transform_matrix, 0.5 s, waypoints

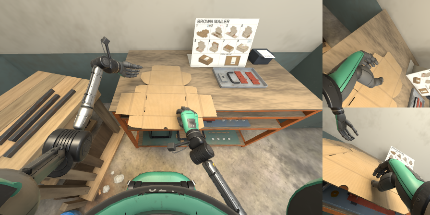R 428 -91 21, 63 18 -76, 77 -2 64, 13, tips 15 33 124, 21 61 125, 4 61 125, -12 62 122, -28 63 109. L 701 133 116, 33 -89 -32, -64 -46 61, 45, tips 15 -17 124, 21 -77 125, 4 -77 125, -12 -77 122, -28 -79 109. Base. Head 0 46. Camera 138 0 494, 59 0 -81, 0 -100 0
right matrix: -0.102 0.770 0.630 0.428 0.984 -0.017 0.180 -0.091 0.149 0.638 -0.756 0.021; gripper: 0.013; thumb: 0.015 0.033 0.124; index: 0.021 0.061 0.125; middle: 0.004 0.061 0.125; ring: -0.012 0.062 0.122; little: -0.028 0.063 0.109
left matrix: 0.694 -0.642 0.326 0.701 -0.007 -0.459 -0.889 0.133 0.720 0.615 -0.322 0.116; gripper: 0.045; thumb: 0.015 -0.017 0.124; index: 0.021 -0.077 0.125; middle: 0.004 -0.077 0.125; ring: -0.012 -0.077 0.122; little: -0.028 -0.079 0.109
base: 0.000 0.000 0.000
head: -0.002 0.804

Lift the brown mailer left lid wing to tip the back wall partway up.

right matrix: -0.131 0.763 0.632 0.503 0.978 -0.004 0.208 -0.054 0.161 0.646 -0.746 0.047; thumb: 0.015 0.032 0.124
left matrix: 0.694 -0.642 0.326 0.701 -0.006 -0.458 -0.889 0.133 0.720 0.615 -0.322 0.116; ring: -0.012 -0.078 0.122
